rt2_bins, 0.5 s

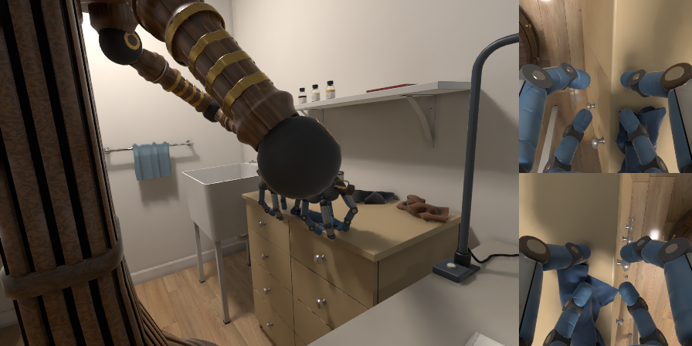R 556 -218 166, 20 -5 -98, -68 71 -18, 57, tips 0 -38 179, 38 0 178, 0 39 179, -40 0 179. L 541 25 161, 21 4 -98, 69 70 18, 58, tips 0 38 179, 38 0 179, 0 -39 179, -39 1 179. Base. Camera 0 -781 494, 48 86 -18, 86 -50 -7

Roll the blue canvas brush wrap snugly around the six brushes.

0 128 128 128 128 128 128 180 128 128 128 128 128 128 128 128 128 128 128 128 128 128 128 128 128 128 180 128 128 128 128 128 128 128 128 128 129 128 128 128 128 128
